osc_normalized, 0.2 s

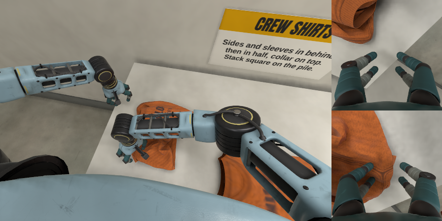R 257 181 842, -6 4 -100, -86 50 7, 54, tips 19 -35 131, 19 35 131, -19 35 131, -19 -35 131. L 470 303 891, 14 0 -99, -56 82 -9, 41, tips 19 29 131, 19 -28 131, -19 -28 131, -19 28 131. Base. Head 12 60. Camera 119 16 1485, 48 10 -87, 20 -98 0

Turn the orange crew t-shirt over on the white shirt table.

[0.001, -0.001, 0.003, 0.000, 0.000, 0.000, 0.01, 0.000, 0.000, 0.000, 0.000, 0.000, 0.000, 0.000, 0.000, 0.000, 0.000, 0.000, 0.000, 0.001, -0.001, 0.007, 0.000, 0.000, 0.000, 0.27, 0.000, 0.000, 0.000, 0.000, 0.000, 0.000, 0.000, 0.000, 0.000, 0.000, 0.000, 0.000, 0.000, 0.000, 0.000, 0.000, 0.000]
